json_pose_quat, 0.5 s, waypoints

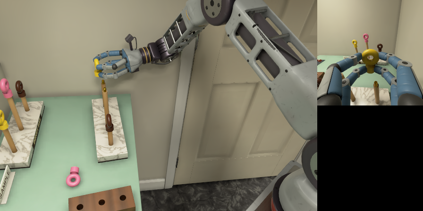R 969 57 217, 38 91 -15, 92 -39 -8, 34, tips 18 -24 145, 18 26 146, -18 15 144, -18 -15 144. Base. Camera 261 481 758, 52 -54 -66, -68 -73 6
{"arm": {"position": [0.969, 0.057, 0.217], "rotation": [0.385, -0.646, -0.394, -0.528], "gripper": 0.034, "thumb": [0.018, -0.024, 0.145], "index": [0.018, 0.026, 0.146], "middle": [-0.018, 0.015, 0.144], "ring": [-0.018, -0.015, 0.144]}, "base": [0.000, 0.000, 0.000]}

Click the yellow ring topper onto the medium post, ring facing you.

{"arm": {"position": [0.973, 0.040, 0.199], "rotation": [0.356, -0.631, -0.397, -0.564], "gripper": 0.019, "thumb": [0.018, 0.020, 0.117], "index": [0.018, -0.034, 0.098], "middle": [-0.018, -0.034, 0.105], "ring": [-0.018, 0.033, 0.105]}}
